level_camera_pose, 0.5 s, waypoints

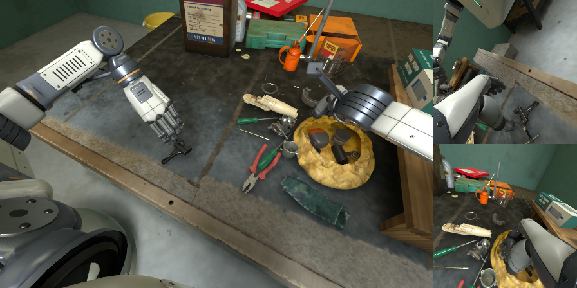R 267 391 401, -19 92 35, 67 -13 73, 0, tips 21 44 80, 17 48 125, 6 44 75, -10 40 66, -22 39 59. L -151 411 356, 13 98 12, -64 -1 77, 76, tips 15 -1 124, 21 -92 125, 4 -93 125, -13 -93 122, -28 -94 107. Camera 556, 0 80 60, 100 0 0
R567598350481592535567487573000t500500500i500500500m500500500r500500500l500500500 L462603339513598512436499577076t500500500i500500500m500500500r500500500l500500500

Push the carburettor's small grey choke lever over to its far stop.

R567595347480592534567488573000r500500501 L462603339513598512436499577077
